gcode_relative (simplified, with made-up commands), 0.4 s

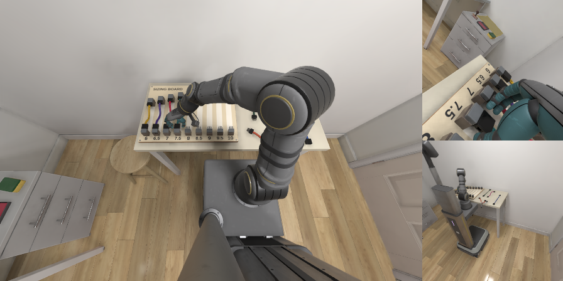R 321 310 862, 0 1 -100, 2 100 1, 38, tips 12 15 104, 18 64 105, 3 67 105. Base. Head 0 66. Camera -1 159 1415, 41 0 -91, 0 -100 0

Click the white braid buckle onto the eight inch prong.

G91 G1 X13.4 Y-75.6 Z12.2 A0.0 B-0.3 C15.4 S36.1
M100 (index) -0.7 -1.0 0.3
M100 (middle) -0.2 -2.9 0.2
